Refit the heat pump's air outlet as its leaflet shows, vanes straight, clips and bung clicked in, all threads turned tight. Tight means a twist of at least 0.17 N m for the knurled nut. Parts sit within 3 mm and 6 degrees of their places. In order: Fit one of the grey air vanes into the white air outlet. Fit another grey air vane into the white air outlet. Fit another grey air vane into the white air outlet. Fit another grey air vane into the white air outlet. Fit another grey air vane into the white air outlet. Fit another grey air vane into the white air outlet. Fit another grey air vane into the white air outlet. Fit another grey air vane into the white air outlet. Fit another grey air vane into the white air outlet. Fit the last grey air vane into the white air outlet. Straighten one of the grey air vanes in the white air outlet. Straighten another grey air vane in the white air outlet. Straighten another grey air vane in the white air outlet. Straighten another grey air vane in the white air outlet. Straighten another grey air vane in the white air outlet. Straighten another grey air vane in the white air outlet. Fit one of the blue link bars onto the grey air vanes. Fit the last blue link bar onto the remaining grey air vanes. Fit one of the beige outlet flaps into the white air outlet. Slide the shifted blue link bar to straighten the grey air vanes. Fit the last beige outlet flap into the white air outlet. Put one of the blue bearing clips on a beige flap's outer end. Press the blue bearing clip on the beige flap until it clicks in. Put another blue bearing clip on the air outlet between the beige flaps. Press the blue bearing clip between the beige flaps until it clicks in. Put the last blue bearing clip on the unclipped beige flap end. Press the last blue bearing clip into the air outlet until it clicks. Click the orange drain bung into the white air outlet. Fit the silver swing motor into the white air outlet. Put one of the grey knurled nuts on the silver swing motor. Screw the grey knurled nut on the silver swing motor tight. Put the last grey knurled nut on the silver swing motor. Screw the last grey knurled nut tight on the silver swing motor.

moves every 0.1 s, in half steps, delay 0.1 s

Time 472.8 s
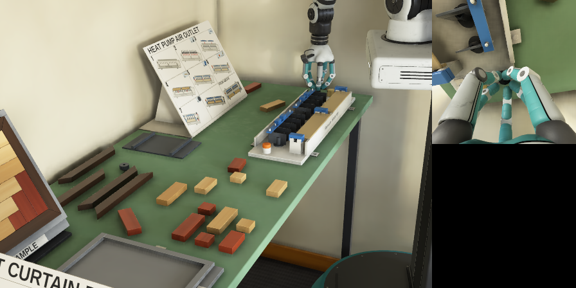C524 R585663741499600501504499600020t500481647i514488645m512513646r497517646l481498646e605509698

Ri506504501r492502501
R500498500i505503501m500504501r495500501
R500496500t500499500r497500500l499498500
R499488498t500496500i506500500m502505500r496503500l495498500
R493476492t500492500i508498500m504507500r494506500l492497500
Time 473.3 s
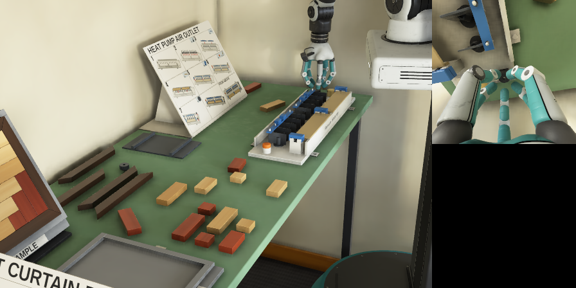C524 R585661741500600500504500600030t500477647i521492646m514518647r487519646l478493646e605508696

R476452477500498500500t500490500i510497500m506509500r493508500l490496500
R452434460t500490500i511497500m507509500r493509500l490496500
R423442440500496500500t500493500m505506500
R402460424499496498500
R389480418499496498500
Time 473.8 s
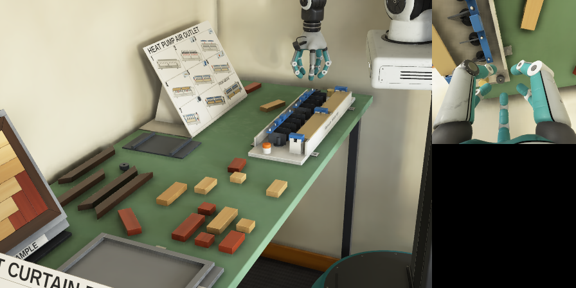C524 R575650733500600501502499600055t500464647i533489646m521529646r479528646l467489646e603501686

R386494415498494501500l499500500
R387500414499494503500
R387500414499496503500
R387500414498496501500
R387500414498494501500
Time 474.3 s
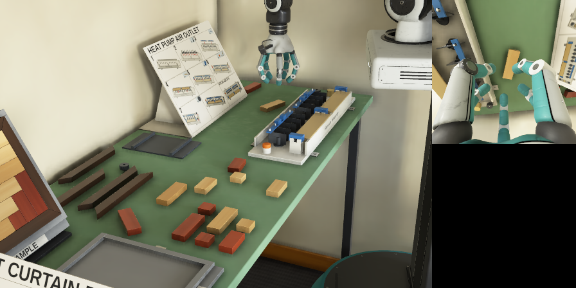C524 R542647708500600501498499600058t500463647i535489646m522530647r478530646l465489646e587502671

R387500414498494501500
R388498416499496503500
R399500424499496503500
R414500436498496501500
R444500458
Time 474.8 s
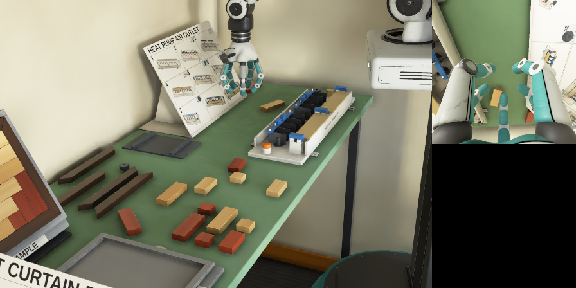C524 R515647688500600501494499600058t500463647i535489646m522530647r478530646l465489646e575506663

R472498479499498503500
R492498493
hold
hold
R501500502
